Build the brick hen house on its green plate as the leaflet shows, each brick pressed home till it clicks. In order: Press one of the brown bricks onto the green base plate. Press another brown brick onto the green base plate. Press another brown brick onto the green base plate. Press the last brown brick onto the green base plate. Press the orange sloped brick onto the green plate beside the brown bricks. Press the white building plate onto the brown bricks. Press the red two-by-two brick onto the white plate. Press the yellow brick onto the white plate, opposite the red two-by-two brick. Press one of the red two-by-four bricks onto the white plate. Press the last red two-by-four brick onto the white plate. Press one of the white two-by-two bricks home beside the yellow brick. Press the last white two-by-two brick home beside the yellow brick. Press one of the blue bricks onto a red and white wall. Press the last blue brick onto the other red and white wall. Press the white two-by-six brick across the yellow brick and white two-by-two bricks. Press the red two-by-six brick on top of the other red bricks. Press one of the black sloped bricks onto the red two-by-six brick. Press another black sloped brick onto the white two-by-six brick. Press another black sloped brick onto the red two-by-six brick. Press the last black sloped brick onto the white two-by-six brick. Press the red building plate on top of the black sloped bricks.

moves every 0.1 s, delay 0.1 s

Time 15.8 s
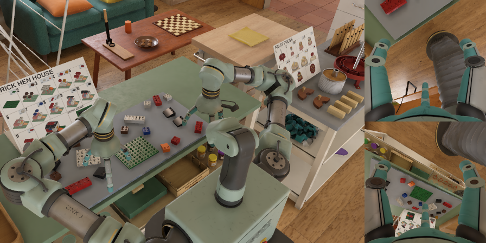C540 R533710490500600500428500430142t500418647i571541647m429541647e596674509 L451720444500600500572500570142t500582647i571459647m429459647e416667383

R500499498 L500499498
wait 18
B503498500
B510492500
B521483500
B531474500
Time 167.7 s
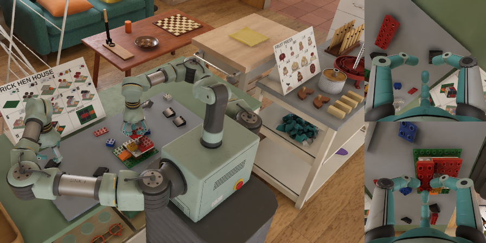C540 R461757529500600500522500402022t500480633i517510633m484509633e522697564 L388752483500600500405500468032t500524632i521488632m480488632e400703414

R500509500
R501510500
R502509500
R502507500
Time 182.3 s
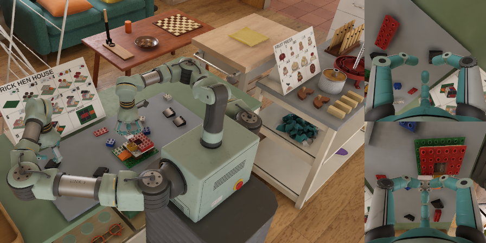C540 R456755525500600501519501402022t500481633i517509633m483509633e516697561 L388752483500600500405500468032t500524632i521488632m480488632e400704414

R502502497499498500500
R502500499
hold
hold
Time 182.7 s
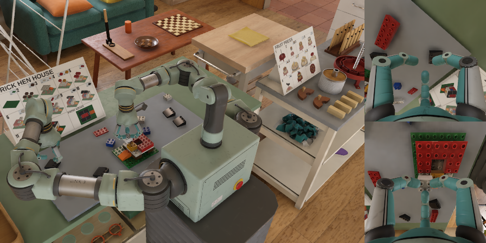C540 R456757523500600500522500403022t500481633i517509633m483509633e515698560 L388752483500600500405500468032t500524632i521488632m480488632e400704414

hold
hold
R501499501
hold
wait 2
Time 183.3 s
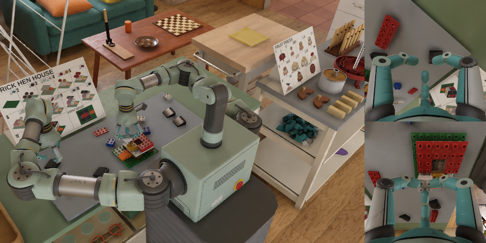C540 R455757523500600500522500403022t500481633i517509633m483509633e515698560 L388752483500600500405500468032t500524632i521488632m480488632e400704414

R500500501
R499502502
R499505502500499499500
R500508501
R501509500
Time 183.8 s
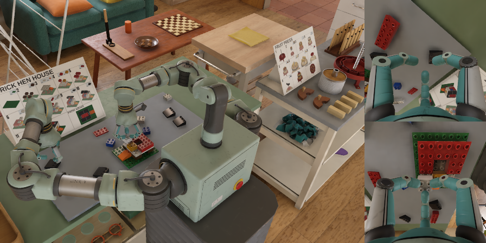C540 R455758524501600500523500403022t500481633i517509633m483509633e515698560 L388752483500600500405500468032t500524632i521488632m480488632e400704414

R502509500
R502507500
R502505500
hold
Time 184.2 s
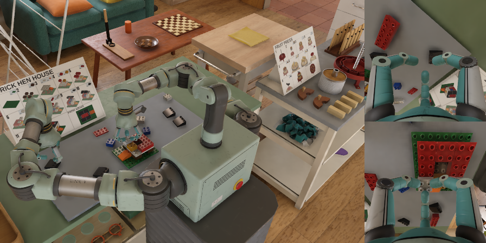C540 R455762524501600500523499403022t500481633i517509633m483509633e515701560 L388752483500600500405500468032t500524632i521488632m480488632e400704414

hold
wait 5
R502499500501500500500
R503499499
R503500499
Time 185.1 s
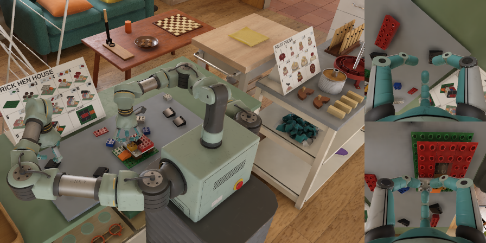C540 R455762524501600500523500403022t500481633i517509633m483509633e515701560 L388752483500600500405500468032t500524632i521488632m480488632e400704414

R503500499
R502501500
R502501500
Rt500508495i488493491m513494492
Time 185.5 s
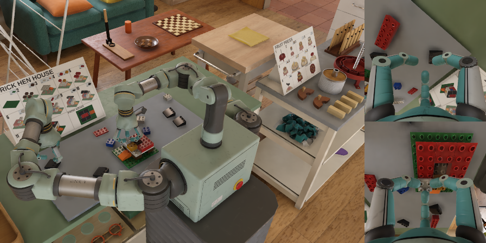C540 R455763523501600501523500403022t500481633i517509633m483509633e515701560 L388752483500600500405500468032t500524632i521488632m480488632e400704414

R502500500t500507496i490494493m511496494
hold
Ri490494492
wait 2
Rt500503498i495497497m506498497
Rt500499500i499500500m501500500
R502498500t500498500i501501500m499501500
R501497500t500497500i502501500m498501500
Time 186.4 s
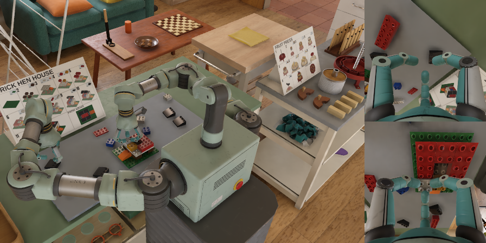C540 R455763523501600501523500403022t500480633i517509633m483509633e515701560 L388752483500600500405500468032t500524632i521488632m480488632e400704414

R501495500t500498500
R501493499i502501500m498501500
R501493498
R500495498
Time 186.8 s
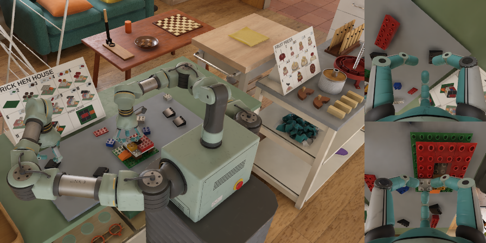C540 R455762523501600501523500403027t500478633i518510633m482510633e515701560 L388752483500600500405500468032t500524632i521488632m480488632e400704414

hold
hold
hold
Rt500505500i496498500m504498500
Rt500506500i495498500m505498500
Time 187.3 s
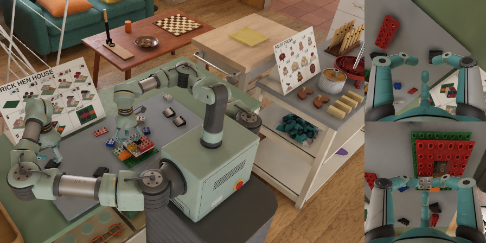C540 R455761523501600501523500403028t500478633i519511633m481511633e514700560 L388752483500600500405500468032t500524632i521488632m480488632e400704414

Ri495498500m505498500
Rt500504500i495497500m505498500
Rt500503500i496497500m504497500
Rt500504500i496497500m504497500
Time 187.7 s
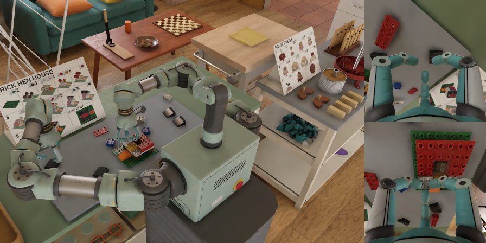C540 R455761523501600501523500403017t500484633i514508633m486508633e514700560 L388752483500600500405500468032t500524632i521488632m480488632e400704414

Rt500504500i495497500m505497500
Rt500504500i495497500m505497500
Rt500504500i495497500m505497500
Rt500505500i495497500m505497500
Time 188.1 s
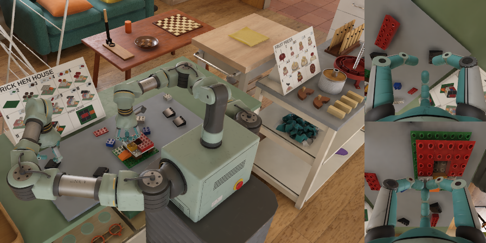C540 R455761523501600501523500403003t500489633i508504633m492505633e514700560 L388752483500600500405500468032t500524632i521488632m480488632e400704414

Rt500505500
Rt500503500i498499499m502499499
R502500499t500503498i494497496m505497496
Rm506497496
Rt500503497
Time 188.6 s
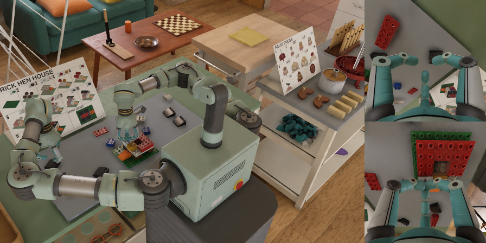C540 R455761523501600501523500403000t500492634i506503634m493504634e514700560 L388752483500600500405500468032t500524632i521488632m480488632e400704414

R501503500
R501506500t500503498
R501510500
R501511500
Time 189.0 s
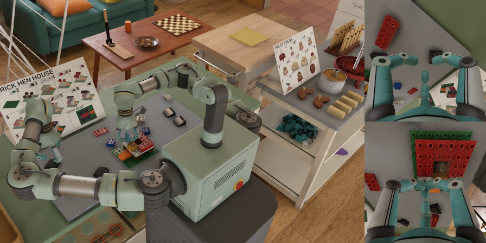C540 R455762523501600500523500403000t500492633i507503634m493503634e514701560 L388752483500600500405500468032t500524632i521488632m480488632e400704414

R501513500
R502513501
R502514501500500499500
R502515501i494499498
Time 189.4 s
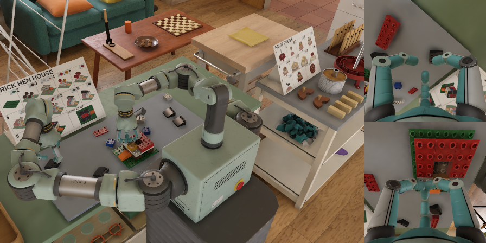C540 R455764523500600501523500403000t500492632i507502633m494503633e514702560 L388752483500600500405500468032t500524632i521488632m480488632e400704415

Rt500502499
R502514501m505498498
R502511501
R502508501m505499499
R502504501
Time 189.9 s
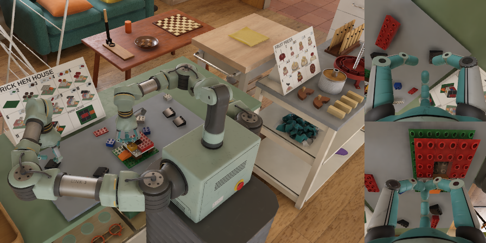C540 R455764523501600500523500403000t500492631i507502632m494503632e514702559 L388752483500600500405500468032t500524632i521488632m480488632e400704415

R502501501i494499499
R502496500
R502492500t500502499
R502489500
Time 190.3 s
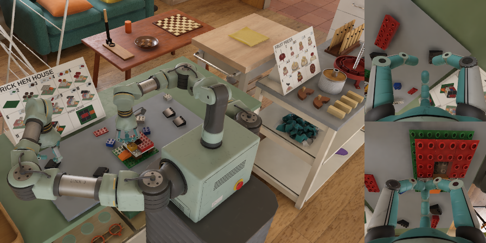C540 R455763523502600500523500403000t500492632i507503633m494504634e514702559 L388753483500600500405500468032t500524632i521488632m480488632e400704415

R502487499m505498497
hold
hold
R501498500
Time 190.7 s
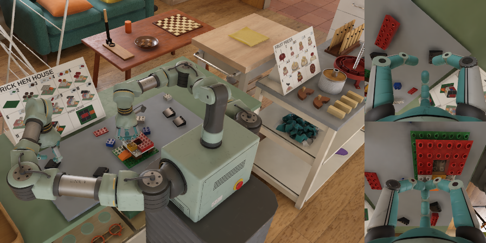C540 R455760523502600501523500403000t500492632i507503634m494504634e514699559 L388752483500600500405500468032t500524632i521488632m480488632e400704414

hold
hold
R505494506t500502499
R508490514t500497500i500501498m500501498
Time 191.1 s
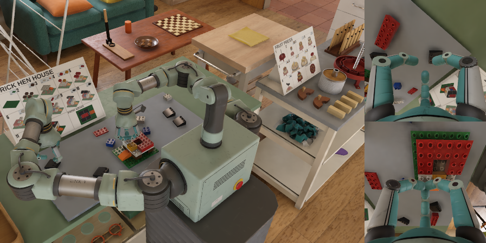C540 R455760523502600501523500403000t500492632i507503634m494504634e514699559 L388752483500600500405500468032t500524632i521488632m480488632e400704414

R513488527t500489500i508506499m492506499
R518490539t500484501i514510499m486509499
R524492552t500487501m487508500
R528494562500499501500t500493500i509505500
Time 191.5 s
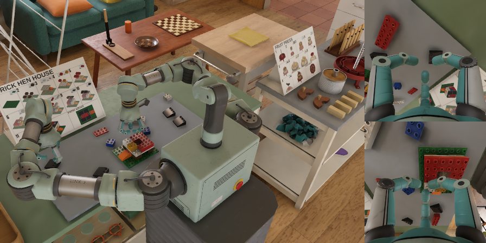C540 R460756535502600501523500403026t500478633i517511633m483511632e523696565 L388752483500600500405500468032t500524632i521488632m480488632e400704414

R530495567
R530497568
R530498568i500499500m499499500
R530500568t500501500m500499500
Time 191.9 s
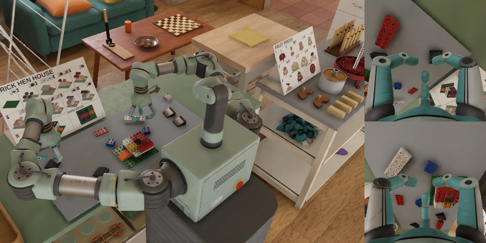C540 R469755556501600500524500403033t500475633i521513633m479513633e535695571 L388752483500600500405500468032t500524632i521488632m480488632e400704414

R530501568
R530503568500499500500
R530504568
R530505568
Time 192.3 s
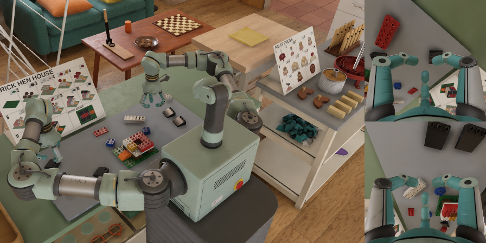C540 R479756580501600500525500403032t500476633i521512632m479512633e548694575 L388752483500600500405500468032t500524632i521488632m480488632e400704414

R529507567
R529509565
R526511560501499501500
R524513553
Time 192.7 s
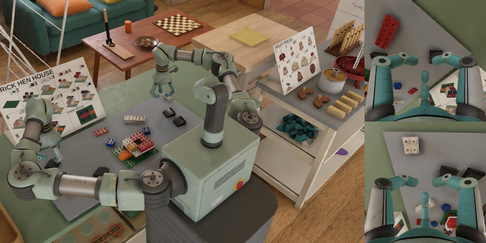C540 R488759603501600499525499403032t500476633i521512632m479512633e553696576 L388752483500600500405500468032t500524632i521488632m480488632e400704414

R518514540
R513514528
R507511515
R504507506
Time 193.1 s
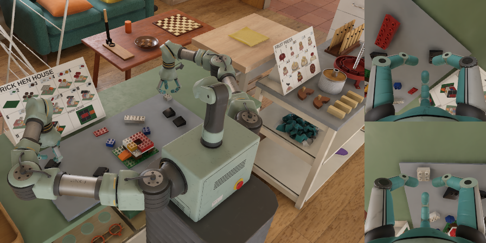C540 R494764618500600500526500403032t500476633i521512632m479512633e552699576 L388752483500600500405500468032t500524632i521488632m480488632e400704414

hold
R501501499
hold
hold
hold
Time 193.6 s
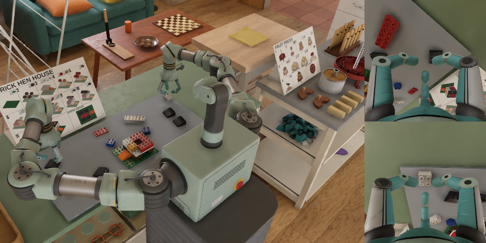C540 R495766619500600500526500403032t500476633i521512632m479512633e552701576 L388752483500600500405500468032t500524632i521488632m480488632e400704414

hold
hold
R501498498
R501498497
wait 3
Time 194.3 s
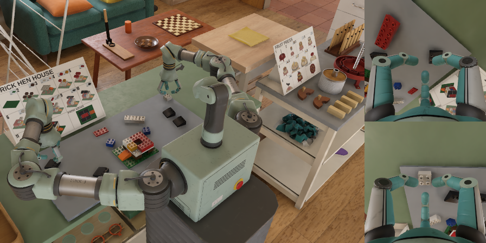C540 R495766618500600500526500403032t500476633i521512632m479512633e552701577 L388752483500600500405500468032t500524632i521488632m480488632e400704414

R501505498
R501511498
R501514498
R501512499
R501508499
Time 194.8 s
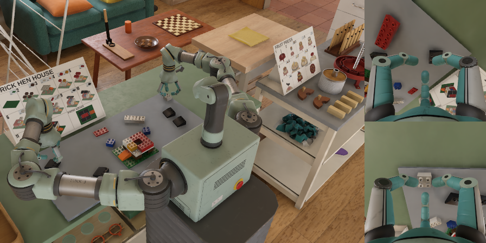C540 R495769618500600500526500403032t500476633i521512632m479512633e552702577 L388752483500600500405500468032t500524632i521488632m480488632e400704414

R501504499
R501501498
hold
hold
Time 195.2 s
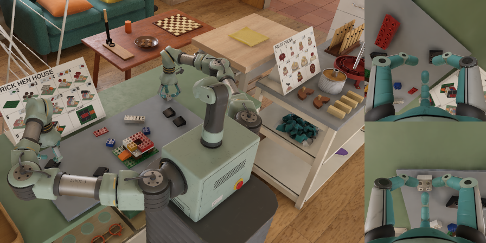C540 R495772618500600500526500403032t500476633i521512632m479512633e552704577 L388752483500600500405500468032t500524632i521488632m480488632e400704414

hold
R501499500t500504500i496498500m504498500
Rt500505500
Ri496498500m504497500
Rt500504500i496498500m504497500
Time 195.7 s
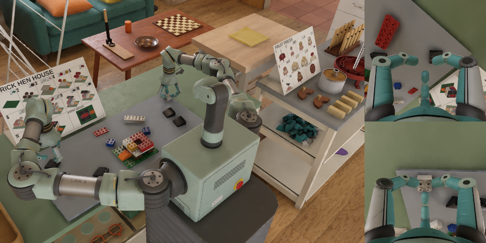C540 R495772618500600500526500403024t500480633i518510633m482510633e552704577 L388752483500600500405500468032t500524632i521488632m480488632e400704414

Rt500503500i496498500m504497500
Rt500500498i498499498m503498498
R502498499t500505496i492495494m508495494
R501495499t500509493i487493490m513492489
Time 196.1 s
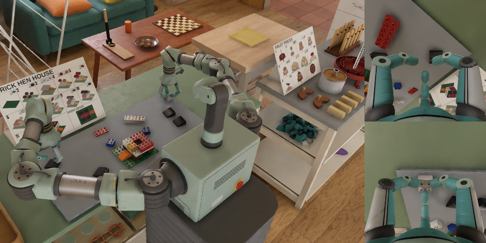C540 R495772618500600500526500403022t500480633i517509633m483509633e552704577 L388752483500600500405500468032t500524632i521488632m480488632e400704414

R501488499t500510494i486492490m515492489
R500480496
R498472485
R494468472
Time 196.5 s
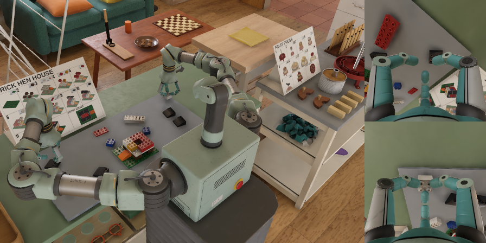C540 R494768618500600500526500403022t500481633i517509632m483509633e552702577 L388752483500600500405500468032t500524632i521488632m480488632e400704414

R489469454
R486473442499501500500
R483479433
R482482430
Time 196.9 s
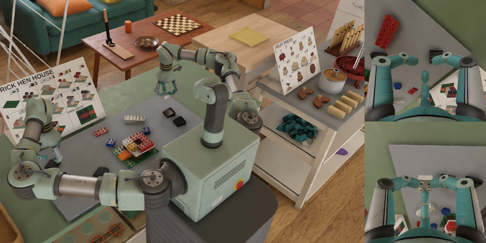C540 R490758602500600500525501403022t500481633i517509632m483509633e557696577 L388752483500600500405500468032t500524632i521488632m480488632e400704414

R482487428
R482489428500501500500
R482491428
R482493428
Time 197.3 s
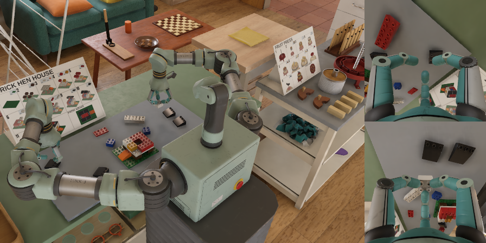C540 R484754578500600501524501403022t500481633i517509632m483509633e556693576 L388752483500600500405500468032t500524632i521488632m480488632e400704414

R482494429499501500500
R482496428
R482497428
R482499428
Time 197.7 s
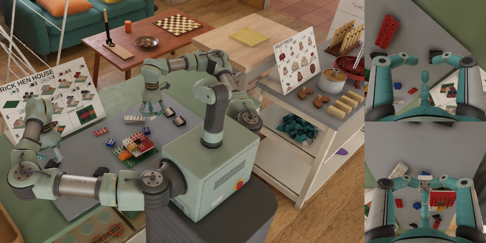C540 R477752553500600501523501403022t500481633i517509632m484509633e546692574 L388752483500600500405500468032t500524632i521488632m480488632e400704414

R482501429
R482502430499501500500
R483504435
R486505442
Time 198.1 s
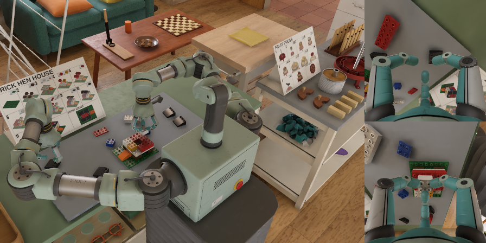C540 R471753528500600500523500403022t500481633i517509632m484509633e531694569 L388752483500600500405500468032t500524632i521488632m480488632e400704414

R490507455
R493507467
R496506481
R499505490
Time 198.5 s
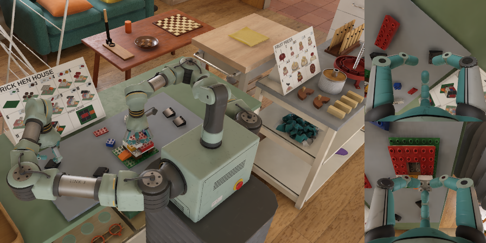C540 R467755513500600500522500403022t500481633i517509632m484509633e518696562 L388752483500600500405500468032t500524632i521488632m480488632e400704414

hold
R501501499
hold
hold
hold
